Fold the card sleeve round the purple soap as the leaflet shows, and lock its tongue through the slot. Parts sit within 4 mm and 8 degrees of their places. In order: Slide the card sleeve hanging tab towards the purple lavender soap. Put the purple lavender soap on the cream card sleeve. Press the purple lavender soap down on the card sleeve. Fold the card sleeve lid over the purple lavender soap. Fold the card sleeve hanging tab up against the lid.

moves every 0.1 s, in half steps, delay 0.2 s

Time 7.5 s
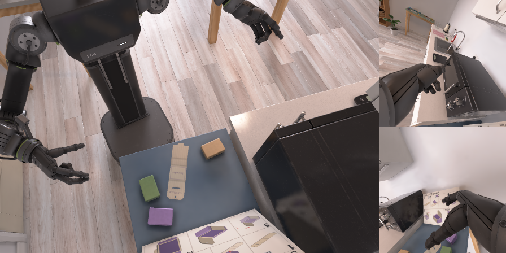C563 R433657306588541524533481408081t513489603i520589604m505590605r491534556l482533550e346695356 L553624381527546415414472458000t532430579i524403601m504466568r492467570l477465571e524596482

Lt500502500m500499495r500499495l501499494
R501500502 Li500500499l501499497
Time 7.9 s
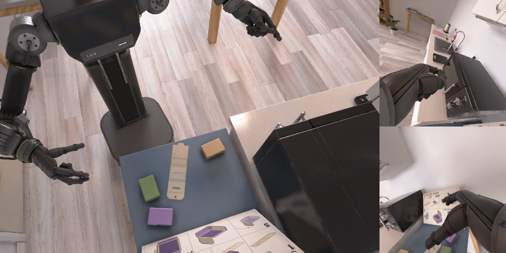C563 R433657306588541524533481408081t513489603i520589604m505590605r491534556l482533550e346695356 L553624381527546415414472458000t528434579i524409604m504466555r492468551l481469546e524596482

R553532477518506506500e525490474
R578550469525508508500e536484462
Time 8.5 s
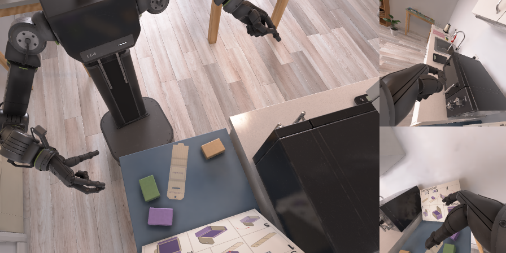C563 R446666300587542526530497405081t513489603i520589604m505590605r491534556l482533550e353692348 L553624381527546415414472457000t528434579i524411604m504466554r492468550l482468546e524596482

R606612456512528534500e564446442
R585612453501530536500e559440446
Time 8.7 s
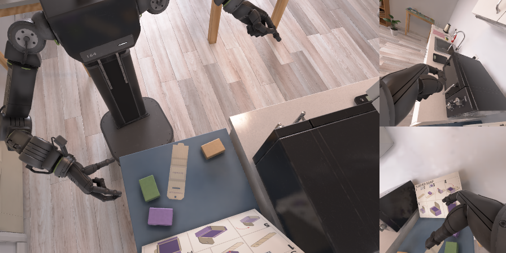C563 R456674297585546525525506403081t513489603i520589604m505590605r491534556l482533550e359688343 L553624381527546415414472457000t528434579i524411604m504466554r492468550l482468546e524596482

R562602449492532535500e556438451
R539588444486530533500e548440458
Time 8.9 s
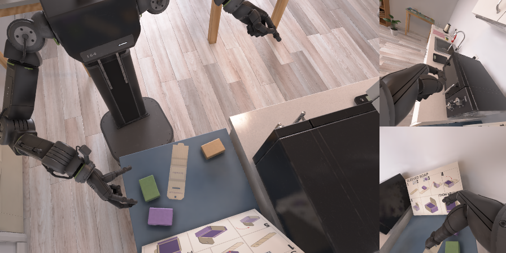C563 R465683293582553521517512402081t513489603i520589604m505590605r491533556l482533550e363684339 L553624381527546415414472457000t528434579i524411604m504466554r492468550l482468546e524596482

R518570443482528528500e540444464
R505552447481522524500e532452473
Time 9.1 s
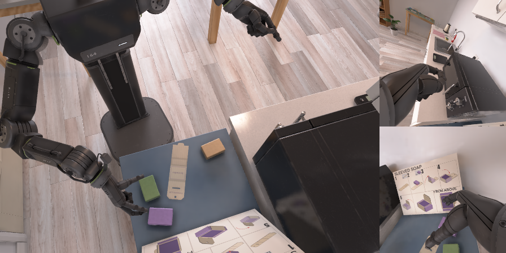C563 R470692289578561513508511401081t513489603i520589604m505590605r491533556l482533550e367679335 L553624381527546415414472457000t528434579i524411604m504466554r492468550l482468546e524596482

R497532459483516517500e523462481
R496518473488510510500e517478489
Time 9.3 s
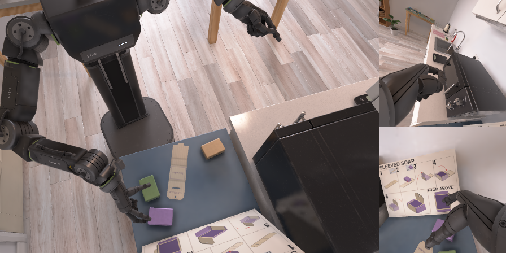C563 R472698284574567505500507400081t513489603i520589604m505590605r491534556l482533550e370675333 L553624381527546415414472457000t528434579i524411604m504466554r492468550l482468546e524596482

R497508487492506506500e511488494
hold
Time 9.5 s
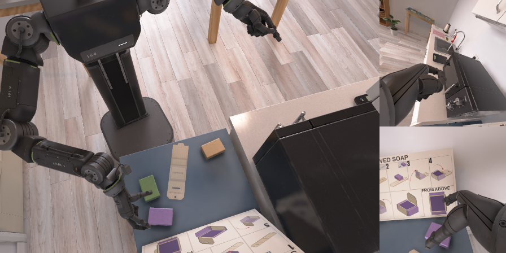C563 R472701280571571498496502400081t513489603i520589604m505590605r491534556l482533550e371672332 L553624381527546415414472458000t528434579i524411604m504466554r492468550l482468546e524596482

hold
hold
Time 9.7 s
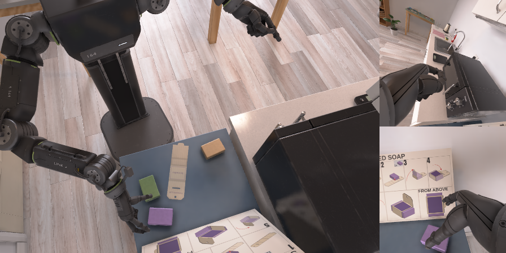C563 R472701279570572496494500400081t513489603i520589604m505590605r491533556l482533550e372672331 L553624381527546415414472458000t528434579i524411604m504466554r492468550l482468546e524596482

hold
hold
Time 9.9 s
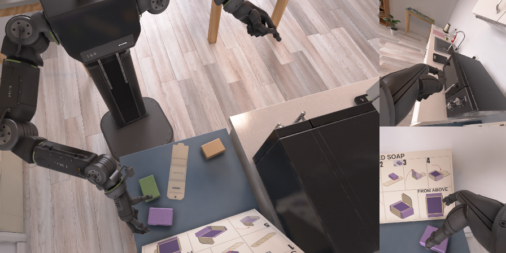C563 R472702278569572495494500400081t513489603i520589604m505590605r491533556l482533550e372672331 L553624381527546415414472458000t528434579i524411604m504466554r492468550l482468546e524596482

R497498503
R495496504
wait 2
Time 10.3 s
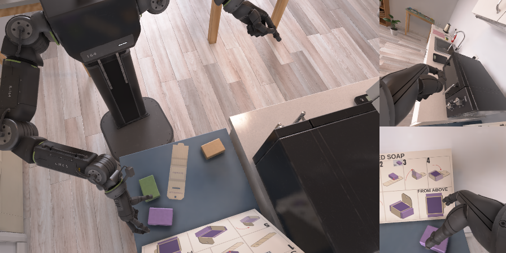C563 R471702279569572495494500400081t513489603i520589604m505590605r491533556l482533550e372672331 L553624381527546415414472458000t528434579i524411604m504466554r492468550l482468546e524596482

hold
hold
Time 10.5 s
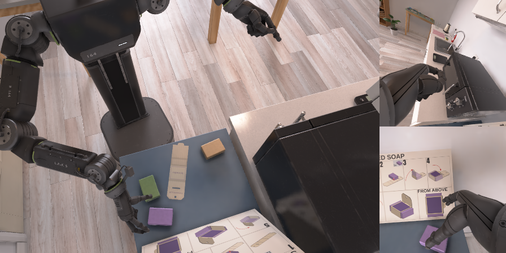C563 R471701279569572495494500400081t513489603i520589604m505590605r491533556l482533550e371672331 L553624381527546415414472458000t528434579i524411604m504466554r492468550l482468546e524596482

Le510510497
Le522524495
R498500501t500501500i500496501m500498500 L500500503e533538493
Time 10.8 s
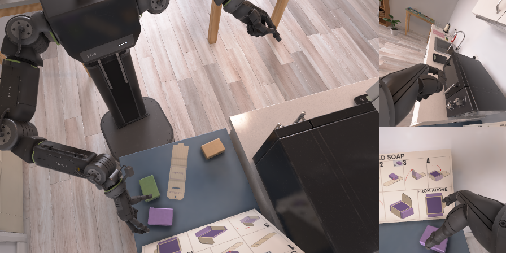C563 R471701279569572495494500400081t513489603i520589604m505590605r491533556l482533550e371672331 L553624381527546415414472458000t528434579i524411604m504466554r492468550l482468546e524596482

R498520501t500505501i500493501m500495500 L524508506498502504500e539556504
R498544501m500495500 L553520514495502509500
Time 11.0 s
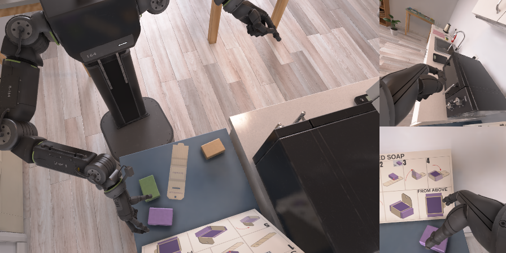C563 R471701279569572495494500400081t513490603i520588605m505589605r491533556l482533550e371672331 L553624381527546415414472458000t528434579i524411604m504466554r492468550l482468546e527599482

R498568501t500505501m500495500 L583542519493506516500
R498578501t500508501i500498500m500498500 L603562521491508520500
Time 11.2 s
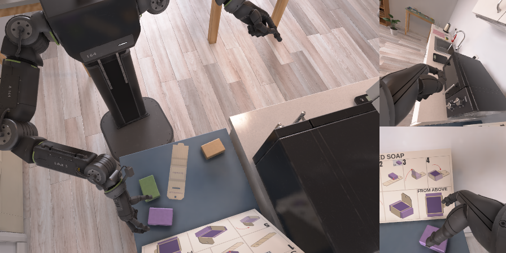C563 R471704279569572496494500400078t513493604i520582605m505585605r491533556l482533550e372673332 L556625381525546415414470458000t528434579i524411604m504466554r492468550l482468546e530604483

R498574501t500502500i500501500 L607586513492512522500
R498562501i500501500m500499500 L598602499494516521500e539628504
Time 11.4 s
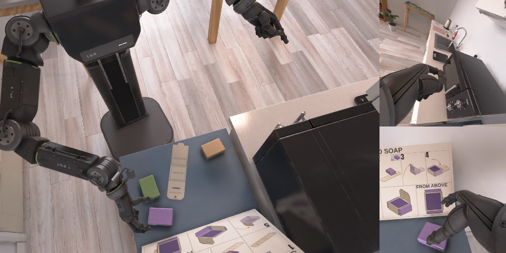C563 R471710279569572496494500400073t513497605i520581605m505583605r491533556l482533550e372676333 L564629383521546413415464461000t528434579i524411604m504466554r492468550l482468546e534614485

R498542501 L577618480497522518500e531608493
L557624466497526515500e531608475
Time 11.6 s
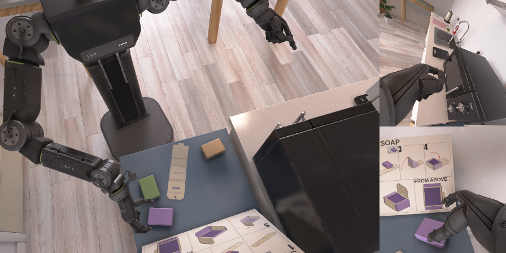C563 R472716279569572496494500400073t513498605i520582605m505583605r491533556l482533550e373678334 L572637383514545412416458465000t528434579i524411604m504466554r492468550l482468546e538625486

R496508501502500499500 L533626449500528513500e530642455
L512624436500532510500e526660434
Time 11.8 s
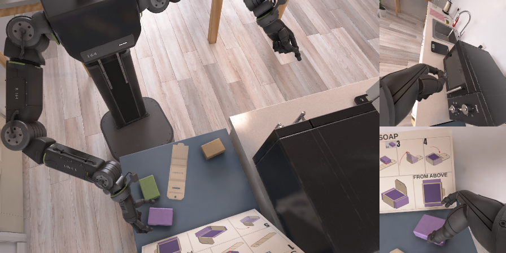C563 R472719279569572495494500400073t513497604i520582605m505582605r491533556l482533550e374680335 L578646381506545411416454471000t528434579i524411604m504466554r492468550l482468546e540633485

L488618422502534506500
L469612412503536503500
